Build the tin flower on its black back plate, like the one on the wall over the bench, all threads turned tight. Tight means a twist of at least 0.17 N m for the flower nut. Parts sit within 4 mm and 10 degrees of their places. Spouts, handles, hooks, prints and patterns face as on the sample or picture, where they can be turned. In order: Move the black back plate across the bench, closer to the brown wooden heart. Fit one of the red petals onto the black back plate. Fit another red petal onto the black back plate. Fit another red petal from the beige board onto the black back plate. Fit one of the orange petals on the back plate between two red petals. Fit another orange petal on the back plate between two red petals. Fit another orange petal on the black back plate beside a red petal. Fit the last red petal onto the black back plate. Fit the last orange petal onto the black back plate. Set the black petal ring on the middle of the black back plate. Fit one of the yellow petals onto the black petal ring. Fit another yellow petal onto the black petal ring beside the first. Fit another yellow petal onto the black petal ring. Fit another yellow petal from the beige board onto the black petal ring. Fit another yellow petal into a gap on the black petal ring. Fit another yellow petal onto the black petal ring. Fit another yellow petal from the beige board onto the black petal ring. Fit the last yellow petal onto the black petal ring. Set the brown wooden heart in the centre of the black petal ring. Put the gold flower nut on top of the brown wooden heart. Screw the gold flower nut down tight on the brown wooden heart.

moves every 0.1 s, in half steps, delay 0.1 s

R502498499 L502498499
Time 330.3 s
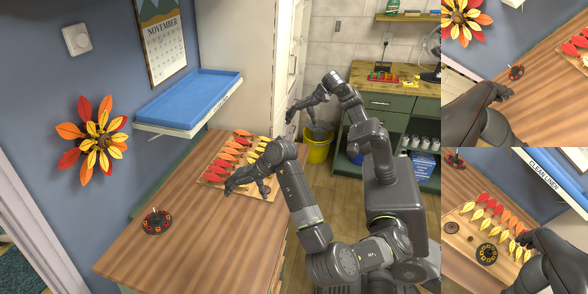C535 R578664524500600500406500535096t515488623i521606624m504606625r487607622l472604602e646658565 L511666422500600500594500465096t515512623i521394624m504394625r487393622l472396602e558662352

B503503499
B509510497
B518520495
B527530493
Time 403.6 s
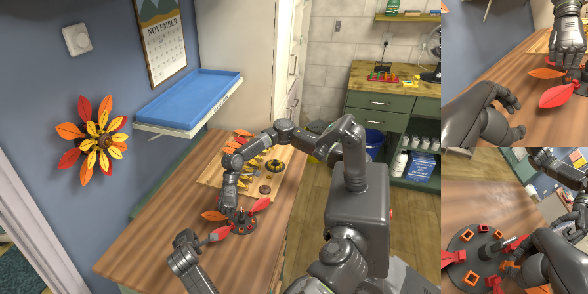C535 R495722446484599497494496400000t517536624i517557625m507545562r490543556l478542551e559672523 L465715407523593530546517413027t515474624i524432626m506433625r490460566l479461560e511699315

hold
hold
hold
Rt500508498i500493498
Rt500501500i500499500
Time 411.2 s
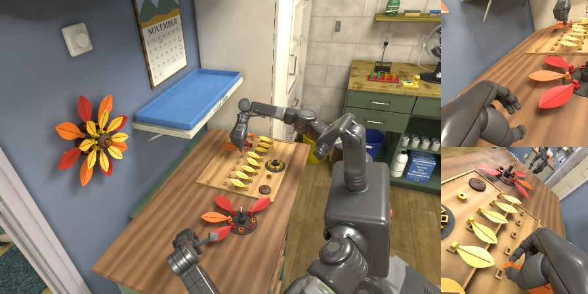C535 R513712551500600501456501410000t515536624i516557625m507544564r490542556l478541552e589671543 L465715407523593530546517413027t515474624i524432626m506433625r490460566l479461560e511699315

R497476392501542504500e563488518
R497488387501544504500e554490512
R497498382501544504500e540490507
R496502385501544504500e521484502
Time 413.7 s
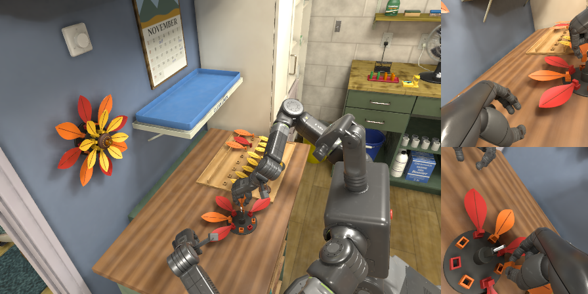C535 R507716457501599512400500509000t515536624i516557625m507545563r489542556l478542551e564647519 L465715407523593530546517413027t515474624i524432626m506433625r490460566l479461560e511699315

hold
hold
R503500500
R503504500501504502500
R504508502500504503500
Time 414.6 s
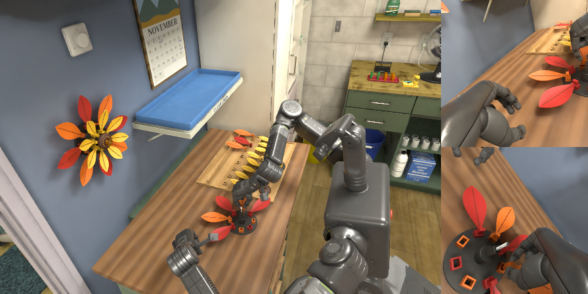C535 R508718457500599512401499513000t515536624i516557625m507545563r489542556l478542551e563648519 L465715407523593530546517413027t515474624i524432626m506433625r490460566l479461560e511699315

R503508500
R503508500
R503508500
R503508500
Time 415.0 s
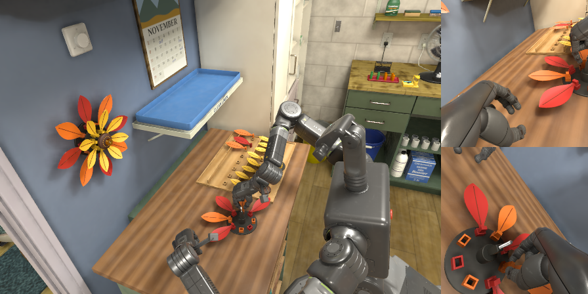C535 R508720457500599512401499513000t515536624i516557625m507545563r489542556l478542551e563650519 L465715407523593530546517413027t515474624i524432626m506433625r490460566l479461560e511699315

R503508500
R501506502
R501506502
hold
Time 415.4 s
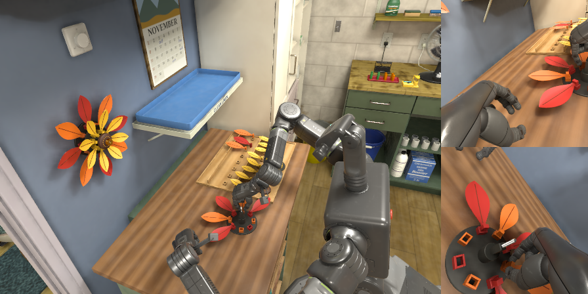C535 R508722457500599512401499513000t515536624i516557625m507545563r489542556l478542551e562651519 L465715407523593530546517413027t515474624i524432626m506433625r490460566l479461560e511699315

R503500500
hold
hold
Rt501507498i501492497
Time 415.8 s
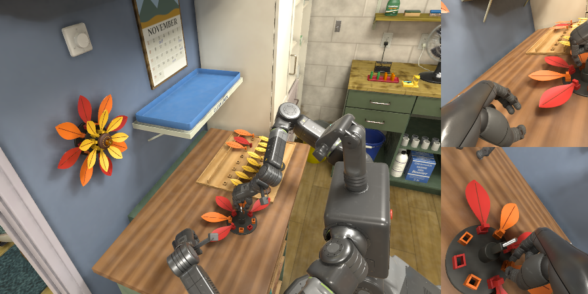C535 R508723457500599512401499513000t515536624i516557625m507545563r489542556l478542551e562651519 L465715407523593530546517413027t515474624i524432626m506433625r490460566l479461560e511699315

Rt500501500i500499500
Rt500499500i500501500
Rt500499500i500501500
Rt500498500i500502500
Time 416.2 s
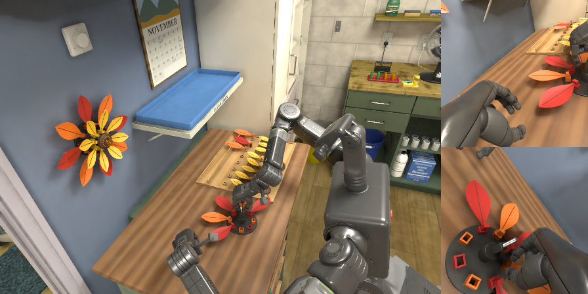C535 R508723457500599512401499513002t515534624i516559626m507545563r489542556l478542551e562651519 L465715407523593530546517413027t515474624i524432626m506433625r490460566l479461560e511699315

Rt501498500i500502500
Rt501497500i500503500
Rt500498500i499503500m500499504r500500503l501498502
Rr500499504l500499503
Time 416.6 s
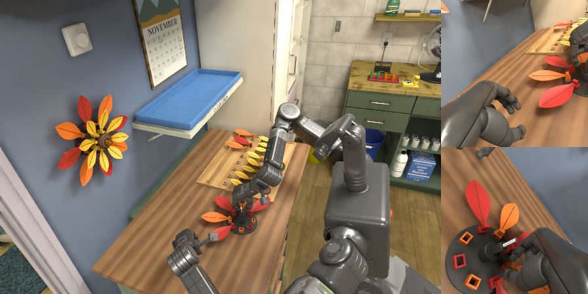C535 R508723457500599512401499513006t516532624i516561626m507545563r489542556l478542551e562651519 L465715407523593530546517413027t515474624i524432626m506433625r490460566l479461560e511699315

Rm500499508r501497504l501498505
Rm500500505r500499505l500499504
Rr500499504
R503490500m499500502r500500504l500500502
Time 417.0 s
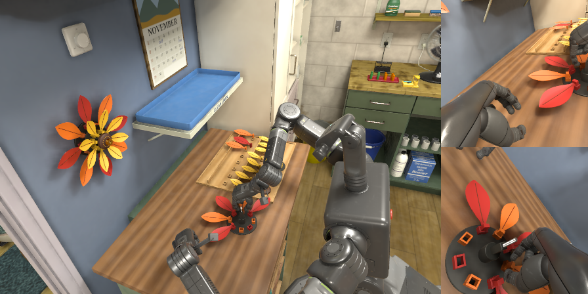C535 R508723457500599512401499513007t515531624i515563626m507544570r490540562l478540556e562651519 L465715407523593530546517413027t515474624i524432626m506433625r490460566l479461560e511699315

R504474502r500500502
R505464516501504502500t500499500m500500502r500500502l501500502
R506462545501512502500m500500502e530480517
R508468574502524499500m500500502e542480529
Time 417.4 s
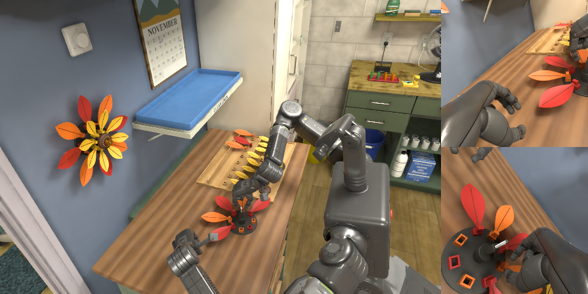C535 R508718459500599512401498515008t515531624i515563626m506543572r490540565l479539559e563649520 L465715407523593530546517413027t515474624i524432626m506433625r490460566l479461560e511699315

R511476594502540499500e544484532
R513486603502552499500e536496528
R512490609503558500500e535496526
R511492612503558498500
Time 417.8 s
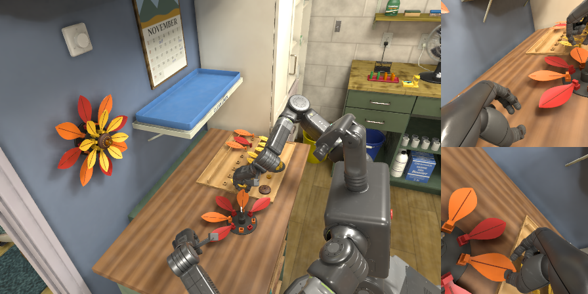C535 R510714479504599512410498544008t515530624i515563626m506543574r490540566l479539559e572646526 L465715407523593530546517413027t515474624i524432626m506433625r490460566l479461560e511699315

R511492612503558498500
R513494610503560498500
R512496609503558498500e517506512
R512496609503558498500e516504511
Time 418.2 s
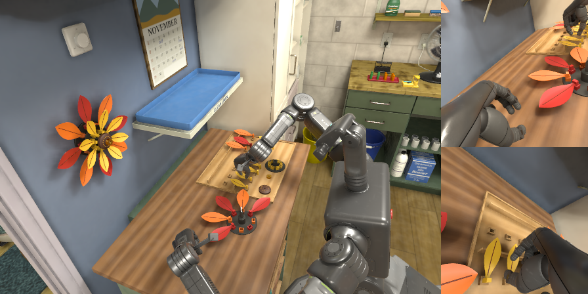C535 R512713502511599511436499577008t515530624i515563626m506543574r490540566l479539559e579647531 L465715407523593530546517413027t515474624i524432626m506433625r490460566l479461560e511699315

R511494612503558498500e516504511
R512492609503558498500
R513494610503558498500
R513496610500558497500
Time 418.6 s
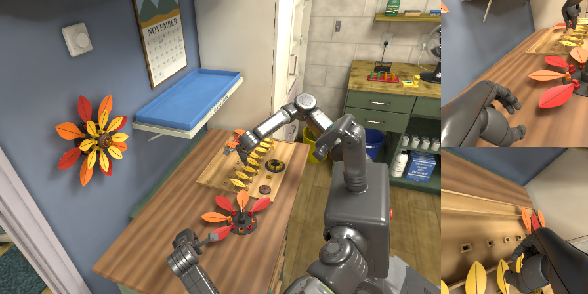C535 R514712524516598506473498596008t515530624i515563626m506543574r490540566l479540559e582648533 L465715407523593530546517413027t515474624i524432626m506433625r490460566l479461560e511699315

R513496610500558497500e494512502
R513496610500558497500e486512498
R513498610500558497500e479514496
R512502606500552497500
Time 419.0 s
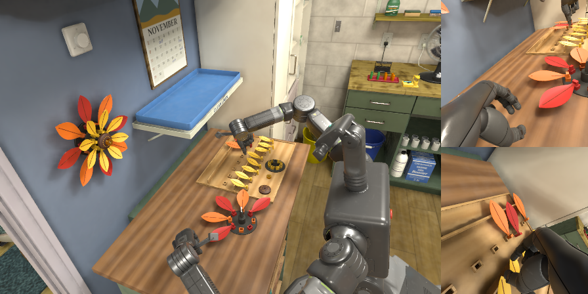C535 R517711547519598498515499599008t515530624i515563626m506543574r490540566l479540559e582651534 L465715407523593530546517413027t515474624i524432626m506433625r490460566l479461560e511699315

R511504594502540499500
R510508577502526499500
R507514550
R505516526
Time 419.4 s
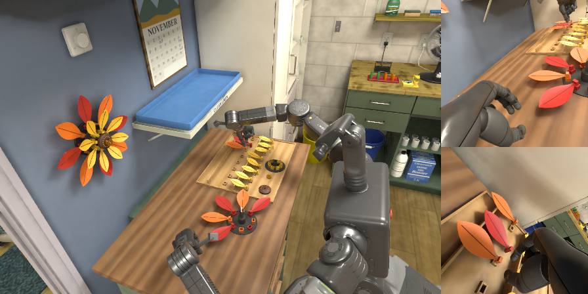C535 R519713565520598492540499592008t515530624i515563626m506543574r490540566l479540559e578656534 L465715407523593530546517413027t515474624i524432626m506433625r490460566l479461560e511699315

R503508510501500502500
R502502503
hold
hold
hold
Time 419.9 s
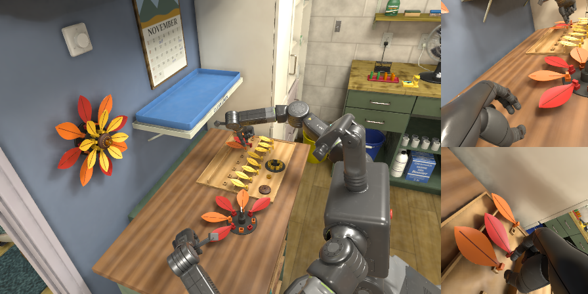C535 R519715568520598493540499591008t515530624i515563626m506543574r490540566l479540559e577658534 L465715407523593530546517413027t515474624i524432626m506433625r490460566l479461560e511699315

hold
hold
R503496498
hold
R502498499
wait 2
R502506499502502499500
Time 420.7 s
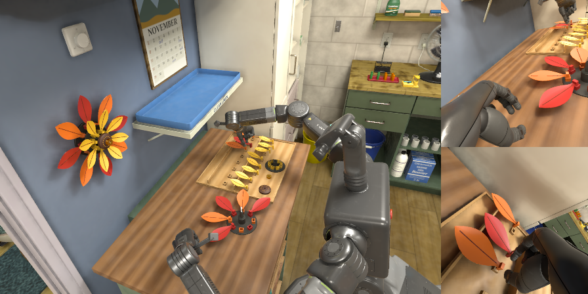C535 R519715567520598493540499592008t515530624i515563626m506543574r490540566l479540559e577658534 L465715407523593530546517413027t515474624i524432626m506433625r490460566l479461560e511699315

R500516500
R498526501
R498526501502500499500
R502522499
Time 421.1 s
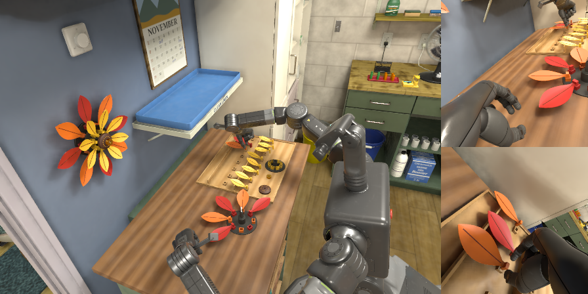C535 R518719567520598494541497591008t515530624i515563626m506543574r490540566l479540559e576659534 L465715407523593530546517413027t515474624i524432626m506433625r490460566l479461560e511699315

R502512499
R503506500
hold
hold
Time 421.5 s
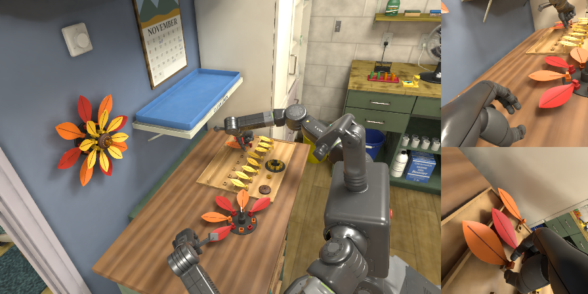C535 R518722568521598494541497591008t515530624i515563626m506543574r490540566l479540559e575661534 L465715407523593530546517413027t515474624i524432626m506433625r490460566l479461560e511699315

Rt500503500i500496500
Rt500505500i501493500
Rt500505500i501493500
Rt500505500i501493500
Rt500501500i500496499
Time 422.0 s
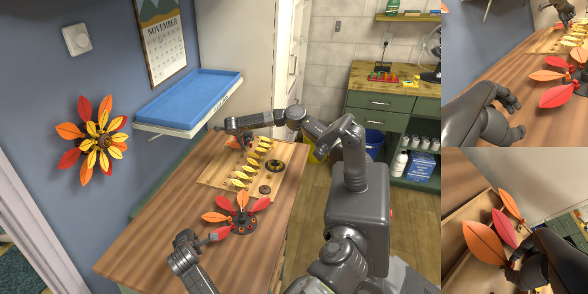C535 R518722568521598494541497591002t515534625i516558626m506543574r490540566l479540559e575661534 L465715407523593530546517413027t515474624i524432626m506433625r490460566l479461560e511699315

Rt500506498i501491497m500500499r500500499
Rt501512496i502486494m500500497r500500497l500500497
Rt502516494i503486493
Rm500500497r500500497
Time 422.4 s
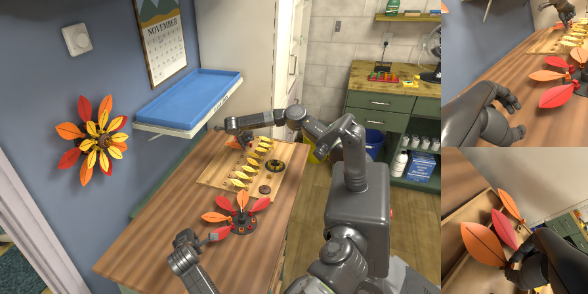C535 R518722568521598494541497591001t515534625i516555627m506543573r490540565l479540558e575661534 L465715407523593530546517413027t515474624i524432626m506433625r490460566l479461560e511699315

Rt501514495m500500497r500500497l501501498
Rm500500497l501501498
Rt501512496m500500497r500500497l501501498
Rm500500497l500500498
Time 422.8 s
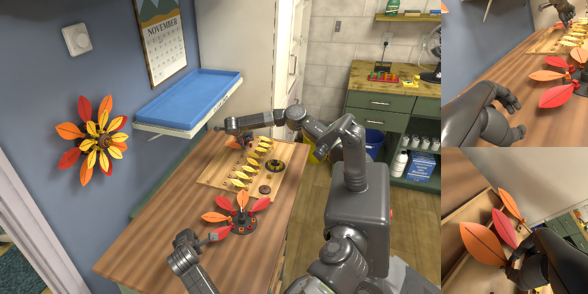C535 R518722568521598494541497591000t515536624i517557626m506544569r490540561l479540555e575661534 L465715407523593530546517413027t515474624i524432626m506433625r490460566l479461560e511699315

Rm500500497r500501497l500500498
R502488499
R502472499m500501497r500501498l500501498
R503450490500498500500e505472494
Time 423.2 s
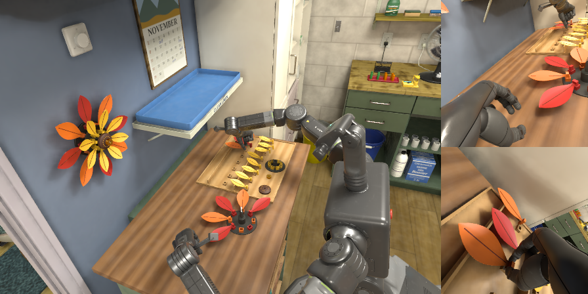C535 R518722568521598494541497591000t515536624i517557626m506544565r490541558l479541553e575661534 L465715407523593530546517413027t515474624i524432626m506433625r490460566l479461560e511699315

R504432475500492500500e511460494
R503428448500480500500t502513496r499501499e524456499
R505438416498468501500e534456502
R506450398500460503500
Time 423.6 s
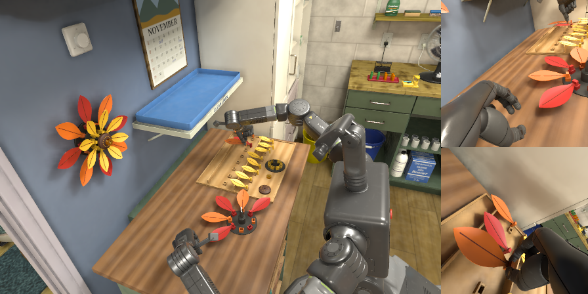C535 R518710562521598496535497594000t515535624i517556626m506545563r490541557l478542551e579654533 L465715407523593530546517413027t515474624i524432626m506433625r490460566l479461560e511699314

R506464388500458503500r500502499
R506472385498456501500
R505478381498456501500e511470492
R507482382497456502500e504456479
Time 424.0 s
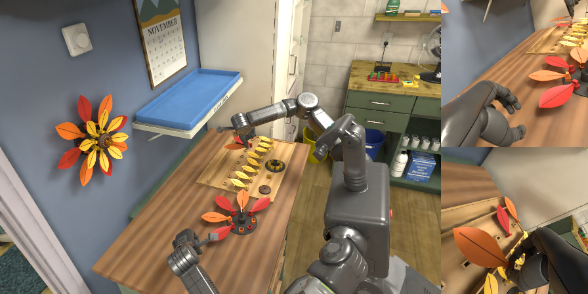C535 R519702540520598502505497600000t515535624i517556625m506545563r490543556l478542551e585647534 L465715407523593530546517413027t515474624i524432626m506433625r490460566l479461560e511699315

R505484381497456502500e499456476
R502484383498456501500e488468474
R498482384498456501500e480474473
R497484382496456501500e473480470
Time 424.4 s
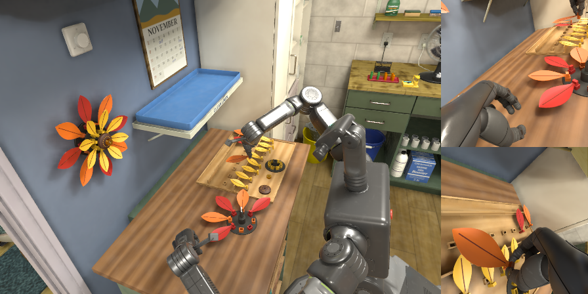C535 R520698516517598507474497596000t515535624i517556625m506545563r490543556l478542551e585638529 L465715407523593530546517413027t515474624i524432626m506433625r490460566l479461560e511699315

R493482385496456501500e470480467
R491482384497456502500t503513496i501486495e467480462
R487482387497456502500e464482459
R485482386496456501500e462484456
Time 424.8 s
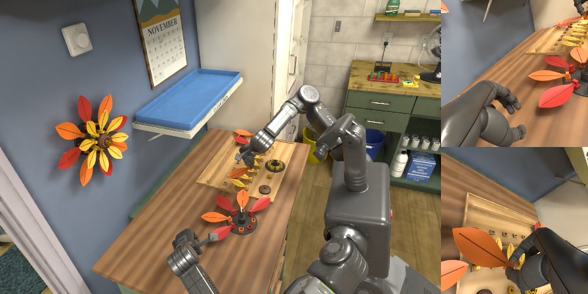C535 R518695491513599511444498583000t515535624i517556625m506545563r490543556l478542551e579634522 L465715407523593530546517413027t515474624i524432626m506433625r490460566l479461560e511699315

R482482386496456501500e460488453
R480484387497456502500e459490448
R477488387497456502500e459494448
R476494388496456501500e454504449
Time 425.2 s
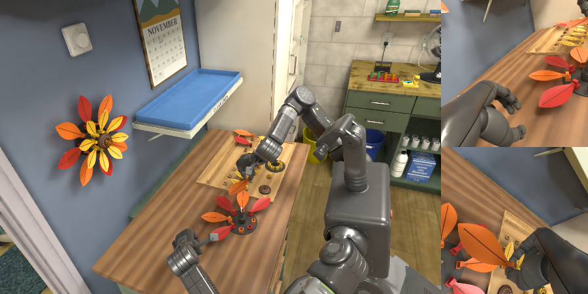C535 R514692467509599513421499561000t516535624i516556626m506545563r490543556l478542551e571631512 L465716407523593530546517413027t515474624i524432626m506433625r490460566l479461560e511699315

R474508389496456501500e447520452
R477530400496456501500
R480554410496456501500
R486574431497462502500
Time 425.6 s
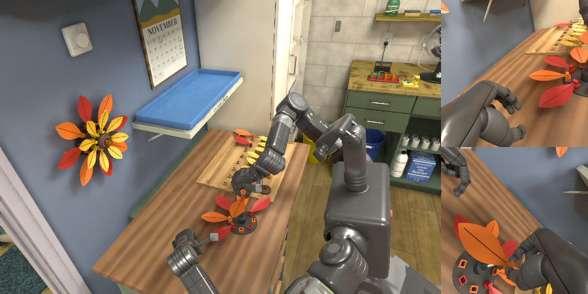C535 R508694444504599513406500533000t516535624i516556626m506545563r490543556l478542551e560633502 L465715407523593530546517413027t515474624i524432626m506433625r490460566l479461560e511699315

R492584456498470501500
R497576480498480501500
R502560493498490501500e483528498
R503534500498496501500
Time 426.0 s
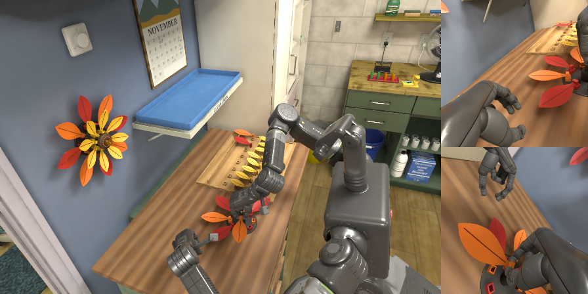C535 R505710433502599513401500511000t516535624i516556626m506545563r490543556l478542551e552643498 L465715407523593530546517413027t515474624i524432626m506433625r490460566l479461560e511699315

R503512500
hold
R501498502
hold
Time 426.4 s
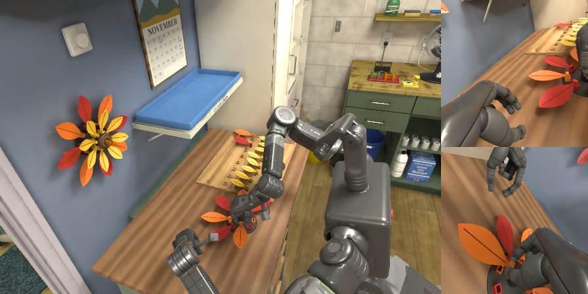C535 R505715433501599512400500510000t516535624i516556626m506545563r490543556l478542551e551644498 L465715407523593530546517413027t515474624i524432626m506433625r490460566l479461560e511699315

hold
hold
hold
R502496503
hold
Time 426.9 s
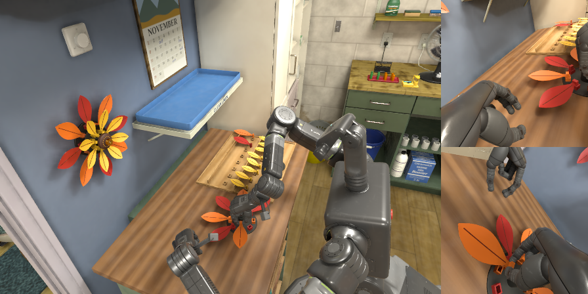C535 R505715433501599512400500510000t516535624i516556626m506545563r490543556l478542551e551644498 L465715407523593530546517413027t515474624i524432626m506433625r490460566l479461560e511699315

Rt501513495
R503498500
hold
hold
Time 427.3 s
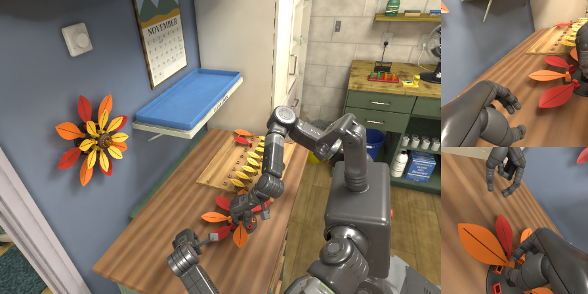C535 R505715433501599512400500510000t516535624i516557626m506545563r490543556l478542551e551644499 L465715407523593530546517413027t515474624i524432626m506433625r490460566l479461560e511699315

R503502500
R503506500
R503510500498502501500
R503510500
